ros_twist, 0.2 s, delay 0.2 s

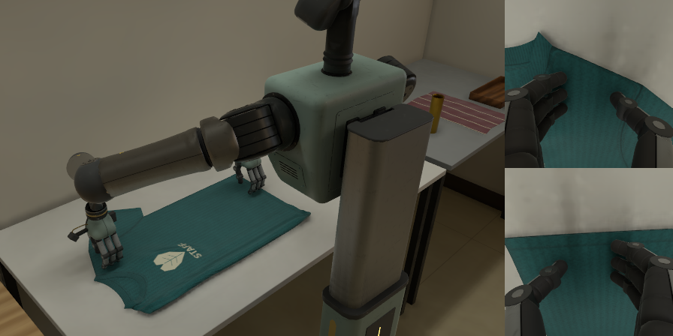R 569 -181 25, 0 -1 -100, -100 -7 0, 55, tips 0 -37 145, 23 36 146, 0 36 146, -23 36 147. L 526 408 26, 0 -2 -100, 100 7 0, 55, tips 0 37 145, 23 -36 147, 0 -36 147, -23 -36 147. Base. Camera -691 890 1064, 65 -56 -51, -64 -76 2

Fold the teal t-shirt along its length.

right_twist: {linear: {x: -0.025, y: -0.002, z: -0.004}, angular: {x: 0.02, y: 0.05, z: -0.01}}
right_gripper: {position: 0.056}
right_thumb: {thumb_x: 0.000, thumb_y: 0.000, thumb_z: 0.000}
right_index: {index_x: 0.000, index_y: 0.000, index_z: 0.000}
right_middle: {middle_x: 0.000, middle_y: 0.000, middle_z: 0.000}
right_ring: {ring_x: 0.000, ring_y: 0.000, ring_z: 0.000}
left_twist: {linear: {x: -0.024, y: -0.003, z: -0.007}, angular: {x: 0.01, y: 0.04, z: 0.00}}
left_gripper: {position: 0.055}
left_thumb: {thumb_x: 0.000, thumb_y: 0.000, thumb_z: 0.000}
left_index: {index_x: 0.000, index_y: 0.000, index_z: 0.000}
left_middle: {middle_x: 0.000, middle_y: 0.000, middle_z: 0.000}
left_ring: {ring_x: 0.000, ring_y: 0.000, ring_z: 0.000}
cmd_vel: {linear: {x: 0.000, y: 0.000}, angular: {z: 0.00}}
